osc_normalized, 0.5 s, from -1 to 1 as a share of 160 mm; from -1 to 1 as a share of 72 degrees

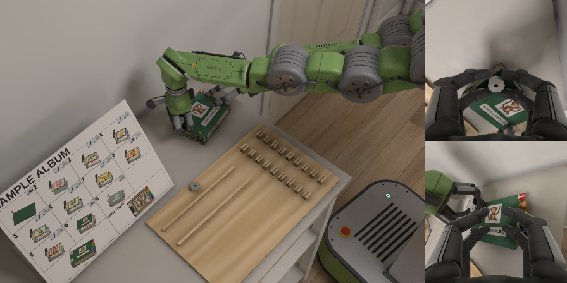R 576 424 71, 44 72 -54, 40 -69 -60, 22, tips 18 -19 147, 18 19 146, -18 19 147, -18 -19 146. L 583 551 39, 0 0 -100, 94 -34 0, 16, tips 19 16 130, 18 -16 130, -18 -16 130, -18 16 131. Base. Camera -231 1064 1236, 47 -37 -80, -63 -78 -1

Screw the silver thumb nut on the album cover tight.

[0.000, 0.000, 0.000, 0.000, 0.000, 0.000, 0.65, 0.000, 0.000, 0.000, 0.000, 0.000, 0.000, 0.000, 0.000, 0.000, 0.000, 0.000, 0.000, 0.000, 0.000, 0.000, 0.000, 0.000, 0.000, 0.98, 0.000, -0.037, 0.000, 0.000, 0.051, 0.000, 0.000, 0.054, 0.003, 0.000, -0.056, 0.000, 0.000, 0.000, 0.000]
